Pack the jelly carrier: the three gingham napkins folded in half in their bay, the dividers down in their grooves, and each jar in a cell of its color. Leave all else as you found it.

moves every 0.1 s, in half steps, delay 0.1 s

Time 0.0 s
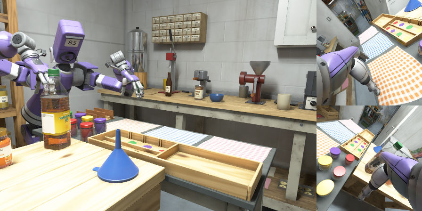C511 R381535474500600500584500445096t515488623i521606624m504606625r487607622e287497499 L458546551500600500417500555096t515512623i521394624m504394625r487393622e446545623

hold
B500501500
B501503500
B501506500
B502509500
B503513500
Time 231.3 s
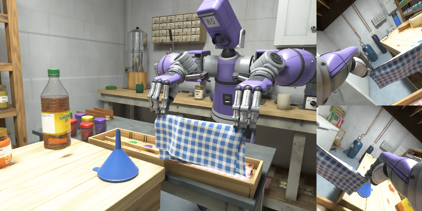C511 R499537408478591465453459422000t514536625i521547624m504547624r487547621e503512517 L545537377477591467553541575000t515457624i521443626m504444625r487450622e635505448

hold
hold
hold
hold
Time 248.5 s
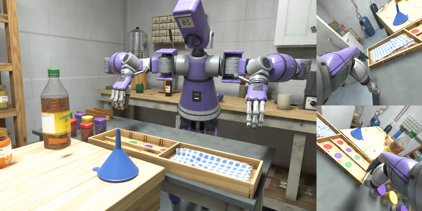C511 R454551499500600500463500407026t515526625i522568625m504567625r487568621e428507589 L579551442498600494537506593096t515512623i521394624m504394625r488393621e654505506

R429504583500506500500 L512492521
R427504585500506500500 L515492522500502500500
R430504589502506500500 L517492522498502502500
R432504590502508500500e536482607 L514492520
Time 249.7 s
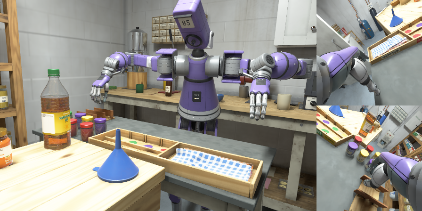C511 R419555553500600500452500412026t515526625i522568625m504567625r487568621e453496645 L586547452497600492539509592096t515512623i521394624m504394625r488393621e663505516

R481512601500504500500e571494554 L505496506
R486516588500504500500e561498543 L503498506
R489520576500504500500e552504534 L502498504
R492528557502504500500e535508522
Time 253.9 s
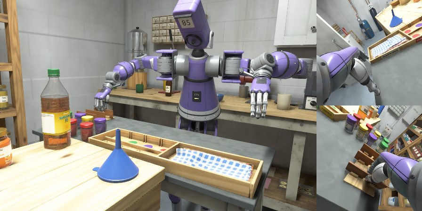C511 R415575578500600500449500414000t515539625i523553627m504554625r488554622e467501656 L586546454497600492539509592096t515512623i521394624m504394625r488393621e663504517

hold
hold
R502498500
R502494500
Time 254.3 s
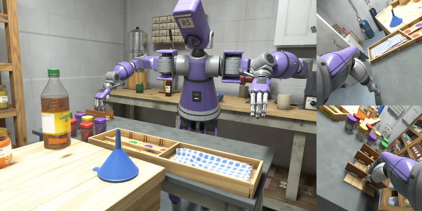C511 R415575578500600500448501414000t516538625i523552626m504553625r487553622e467501656 L586546454497600492539509592096t515512623i521394624m504394625r488393621e663504517

R500488500
R500482502
R500476502
R500472502
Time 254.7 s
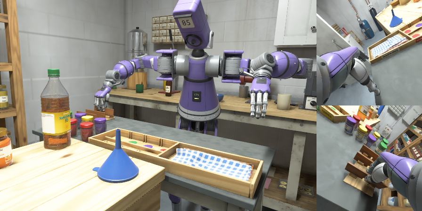C511 R415571578500600501449500414000t516538625i523552626m504553625r487553621e468499656 L586546454497600492539509592096t515512623i521394624m504394625r488393621e664504517

R500474500
R500482500t502525490i496486494m500497499r501497499
R500490500
hold
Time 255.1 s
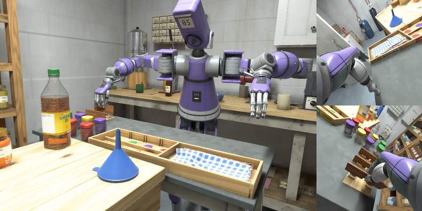C511 R415567578500600501448501414000t515539625i521553626m504554625r487553621e469498656 L586546454497600492539509592096t515512623i521394624m504394625r488393621e663504517

hold
hold
R507488493500498500500
R515476486500494500500
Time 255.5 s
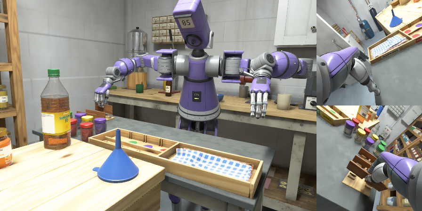C511 R415566578500600500449500414000t515539625i520554627m504554625r488552621e469497656 L586546454497600492539509592096t515512623i521394624m504394625r488393621e664504517

R526466477500492500500
R531464468500490500500
R535468452500482500500e483498490
R537474435500474500500e468506484
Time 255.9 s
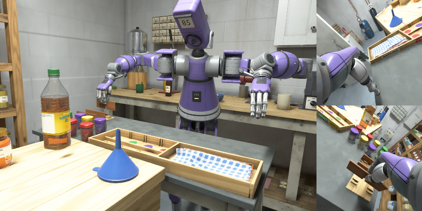C511 R421559572500600501456501410000t515539625i520554627m504554625r488552621e468495656 L586546454497600492539509592096t515512623i521394624m504394625r488393621e663504517

R535480421498472500500
R534484412498472498500
R538488407500470498500
R537492405500468500500
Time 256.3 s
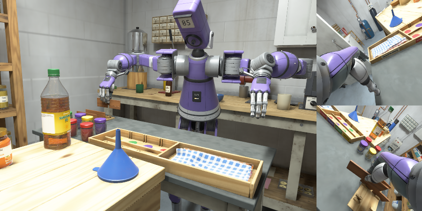C511 R429556554500600500476500403000t515539625i520554627m504554625r488552621e456496647 L586546454497600492539509592096t515512623i521394624m504394625r488393621e663505517

R538496411500468500500e432516437
R538496413500468500500
R538496413498468500500
R540496411498468500500
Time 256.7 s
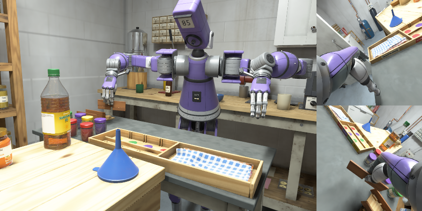C511 R437555536500600501498501400000t515539625i520554627m504554625r488552621e443499633 L586546454497600492539509592096t515512623i521394624m504394625r488393621e663505517

R542498411498466500500
R542498411500466500500
R542498411500466500500
R542498413500468500500
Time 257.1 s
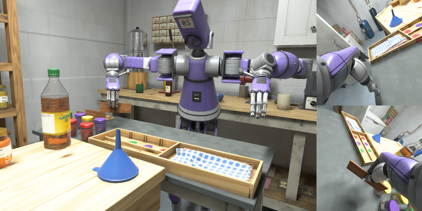C511 R446555518500600501522501403000t515539625i520554627m504554625r488552621e432503614 L586546454497600492539509592096t515512623i521394624m504394625r488393621e663505517

R544500412498470500500
R544500412498472500500
R544502412498474500500
R546502410500474500500e494512392
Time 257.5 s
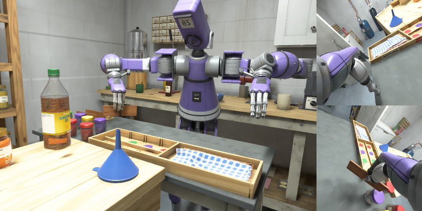C511 R455555500500600500542500409000t515539625i520554627m504554625r488552621e428507593 L586546454497600492539509592096t515512623i521394624m504394625r488393621e663505517

R545502414500474500500
R546500412498472500500
R547504414498472500500
R547502416498474500500
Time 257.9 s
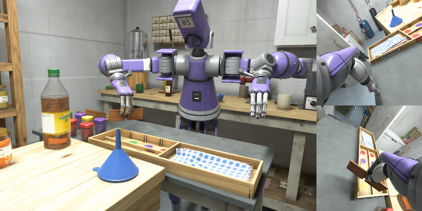C511 R465555482500600500559500419000t515539625i520554627m504554625r488552621e430510571 L586546454497600492539509592096t515512623i521394624m504394625r488393621e663504517

R549502420500474500500
R547502422500474500500t502523490i500483493r500499500
R551504420498474500500e543504404
R553506419498476500500
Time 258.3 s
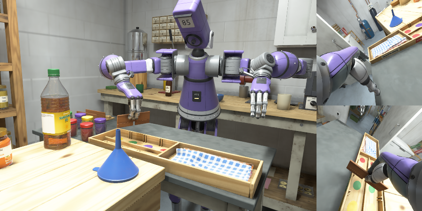C511 R475556465501600500573500432000t515539625i521554627m504554625r487553622e437512551 L586546454497600492539509592096t515512623i521394624m504394625r488393621e663504517

R557508419498476500500t501523491i498484494r500497499
R552510426498476500500
R545514436500476500500
R537516450500478500500
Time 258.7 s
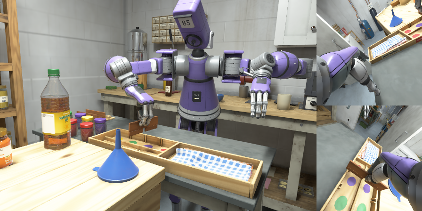C511 R486558450501600501584499446000t515539625i520554627m504554625r487553622e451514532 L586546454497600492539509592096t515512623i521394624m504394625r488393621e663504517

R522520467498486500500
R514526482498494500500
R505526491
R504520496
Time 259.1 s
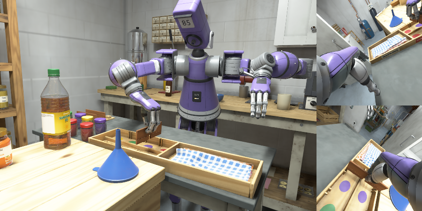C511 R490563445501600500588499452000t514539625i520554627m504554625r487553622e458516527 L586546454497600492539509592096t515512623i521394624m504394625r488393621e663505517

R500510498
hold
hold
hold
R500502500500498498500
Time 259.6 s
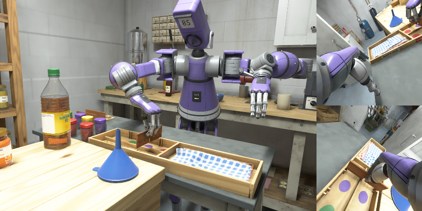C511 R490564445501600500587499452000t514539625i520554627m504554625r487553622e458516526 L586546454497600492539509592096t515512623i521394624m504394625r488393621e663505517

R500502502
R500504502498496496500
R498504502498496496500
R498506502
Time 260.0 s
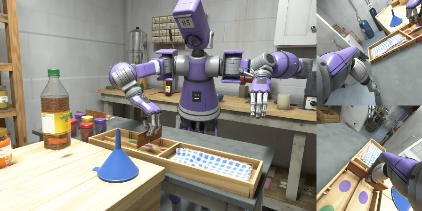C511 R490565445503600499588497453000t514539625i520554627m504554625r487553622e458517527 L586546454497600492539509592096t515512623i521394624m504394625r488393621e664505517

R500502502500498498500t502523491i500483493r501496498
hold
R500500500500500498500
hold
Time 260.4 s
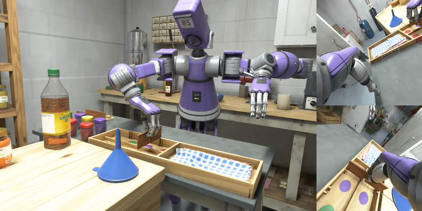C511 R490565445504600499589496455000t515539625i520554627m504554625r487552622e458518527 L586546454497600492539509592096t515512623i521394624m504394625r488393621e664505517

hold
R500500500
R500502500498502500500
R500506500
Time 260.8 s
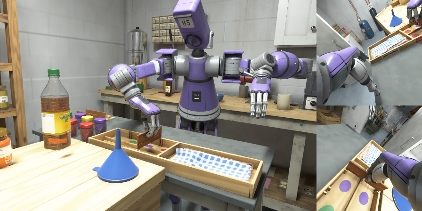C511 R490566445505600498589495454000t515539625i520554627m504554625r487552622e458518527 L586546454497600492539509592096t515512623i521394624m504394625r488393621e664505517

R500508500
R502508500
R502508500
R500510500
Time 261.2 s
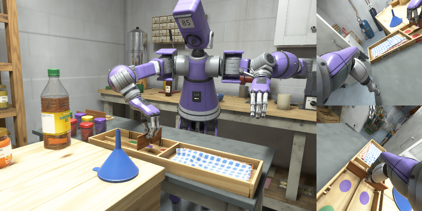C511 R490567445505600498588495454000t515539625i520554627m504554625r487552622e458519528 L586546454497600492539509592096t515512623i521394624m504394625r488393621e663505517

R500512500
R500510500
R500508500
hold
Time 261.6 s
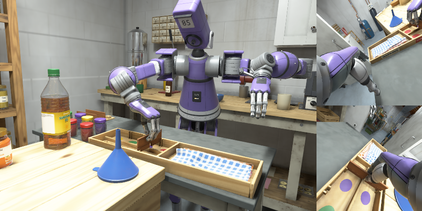C511 R490569445505600498588495454000t515539625i520554626m504554625r487552622e458520527 L586546454497600492539509592096t515512623i521394624m504394625r488393621e663505517

hold
hold
R500502500
R500506500
R500510500e500498500
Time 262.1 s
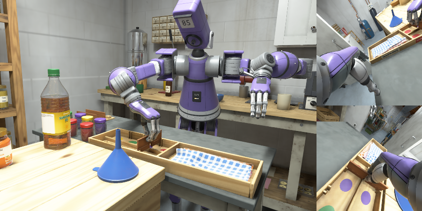C511 R490570445505600498588495454000t515539625i520554626m504554625r487552622e458521527 L586546454497600492539509592096t515512623i521394624m504394625r488393621e663505517

R500512500
R498512500
R500514500
R500512500
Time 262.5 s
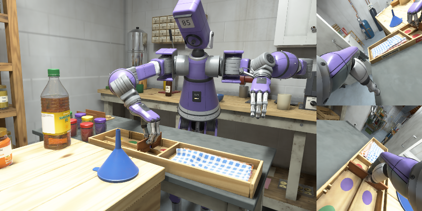C511 R490572445505600498588495454000t515539625i520554627m504554625r487552622e459521527 L586546454497600492539509592096t515512623i521394624m504394625r488393621e664504517

R500514500
R500510500
R500508500
hold
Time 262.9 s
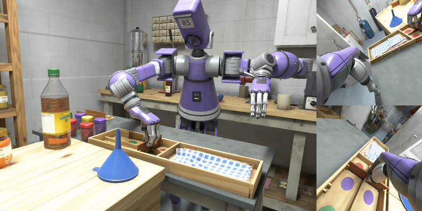C511 R490574445505600498588495454000t515539625i520554626m504554625r487552622e459522527 L586546454497600492539509592096t515512623i521394624m504394625r488393621e663504517

hold
Rt501512496i500492497m500499499r500499499
R500502500t500501500i500499500m500499500r500499500
Rt500499500i500501500m500501500r500501500
R500500500t500498500i499501500m500502500r500502500
Rt500498499i500503500m500503500r500503500
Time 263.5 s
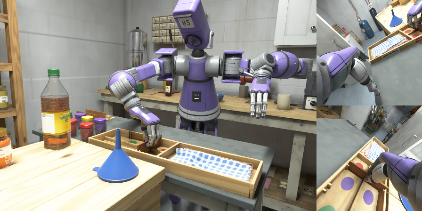C511 R490574445505600498588495454003t515536626i521554627m504555625r487553622e459522527 L586546454497600492539509592096t515512623i521394624m504394625r488393621e664504517

Rt500498499i500504500m500503500r500503500
Rt500493499i500510499m500508500r500508500
Rt500489499i500519496m500513500r500513500
Rt500491500i500517498m500510500r500510500
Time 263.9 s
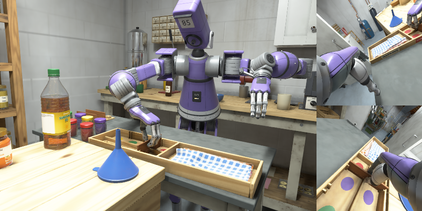C511 R490574445505600498588495454016t515531624i520561626m504563625r487561622e459522527 L586546454497600492539509592096t515512623i521394624m504394625r488393621e663504517

Rt500495500i501508499m500505500r500507500
Ri501499501
hold
R500498500
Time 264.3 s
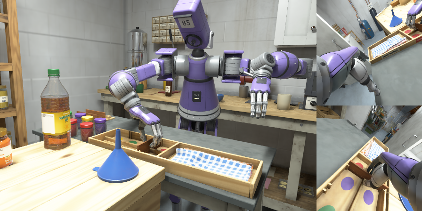C511 R490574445505600498588495454028t515525624i521569625m504568625r487568622e459522527 L586546454497600492539509592096t515512623i521394624m504394625r488393621e663504517

R500488500
R500476500
R500466502
R496460504500502500500
